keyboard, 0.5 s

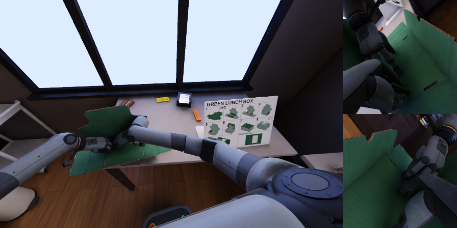R -271 633 353, -9 98 17, -97 -5 -24, 96, tips 15 -12 122, 28 98 126, 6 102 125, -18 103 121. L -387 626 314, -5 99 15, -91 1 -42, 0, tips 19 -41 122, 24 -56 124, 6 -57 124, -13 -56 121. Base. Head -14 46. Camera 1429, 0 71 70, 100 0 0

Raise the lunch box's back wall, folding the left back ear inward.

R> a1 s1 x4 L> f8 s2 thumb 2 -17 -9 index -1 9 -5 middle 0 5 -3 ring 0 4 -1
